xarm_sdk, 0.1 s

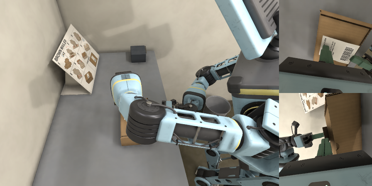R 476 159 99, 91 41 -8, -7 -5 -100, 0. L 565 210 98, 0 0 -100, -80 -60 0, 0. Base. Camera 219 653 801, 36 -59 -72, -85 -52 0
right.set_servo_cartesian([476.5, 158.7, 99.0, -94.8, -0.9, -65.8])
right.set_gripper_position(1)
left.set_servo_cartesian([564.6, 209.9, 97.8, 179.9, 0.2, -53.5])
left.set_gripper_position(0)
base.move(0.0, 0.0, 0.0)

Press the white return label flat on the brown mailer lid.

right.set_servo_cartesian([476.0, 159.0, 99.5, -94.9, -0.9, -65.7])
right.set_gripper_position(0)
left.set_servo_cartesian([565.0, 210.9, 83.8, 179.9, 0.1, -53.6])
left.set_gripper_position(3)
base.move(-0.1, 0.1, 0.0)
